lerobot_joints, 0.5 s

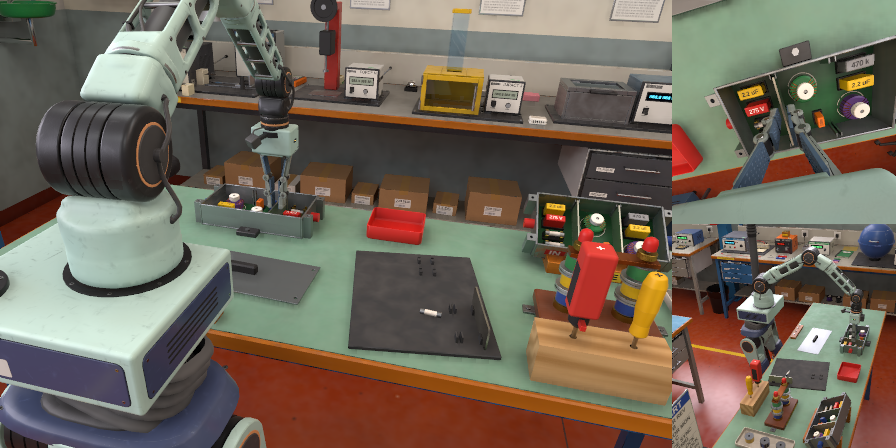R joints -5 53 -4 81 5 46 -1, 615 25 62, 0 0 -100, 0 100 0, 14. Torso joints 445. Base. Camera -426 -371 555, 87 20 -45, 24 -97 3
{"j1.pos": -5.1, "j2.pos": 53.2, "j3.pos": -4.3, "j4.pos": 80.5, "j5.pos": 4.9, "j6.pos": 46.5, "j7.pos": -0.8, "grip.pos": 10, "t1.pos": 445.3, "forward.pos": 0.0, "left.pos": 0.0, "turn_left.pos": 0.0}

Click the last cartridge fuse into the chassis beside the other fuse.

{"j1.pos": -1.3, "j2.pos": 43.0, "j3.pos": -4.8, "j4.pos": 88.4, "j5.pos": 4.3, "j6.pos": 49.1, "j7.pos": -4.5, "grip.pos": 36, "t1.pos": 445.3, "forward.pos": 0.2, "left.pos": 0.0, "turn_left.pos": 0.0}
